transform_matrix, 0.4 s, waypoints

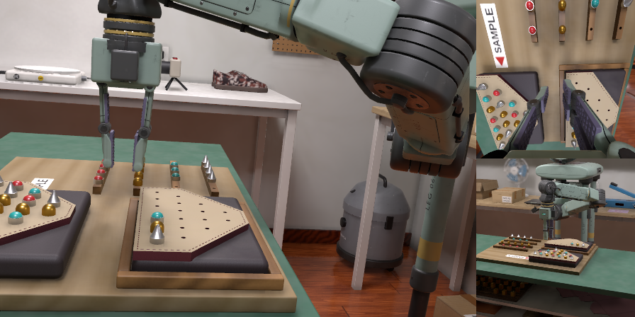R 707 96 103, 0 0 -100, -100 4 0, 26. Camera 671 789 258, -16 -96 -21, -99 15 9
matrix: -0.036 -0.999 -0.001 0.707 -0.999 0.036 0.004 0.096 -0.004 0.001 -1.000 0.103; gripper: 0.026

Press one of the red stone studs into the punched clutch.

matrix: -0.037 -0.999 0.005 0.747 -0.999 0.037 0.002 -0.011 -0.002 -0.005 -1.000 0.085
